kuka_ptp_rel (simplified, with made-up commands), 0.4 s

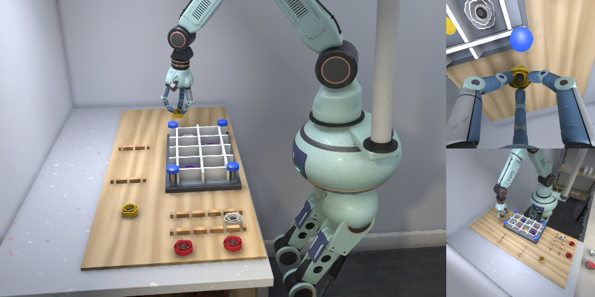R joints 22 27 108 -1 32 23, 452 -203 109, 9 -9 -99, 70 -70 12, 28, tips 0 -22 146, 19 11 146, -19 10 146. Torso joints 300. Base. Camera 453 1255 685, -9 -89 -45, -99 11 0

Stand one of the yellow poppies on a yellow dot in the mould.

PTP_REL {A1 -6.39, A2 -9.00, A3 17.42, A4 -7.58, A5 -10.36, A6 13.63}
GRIP(13.0)
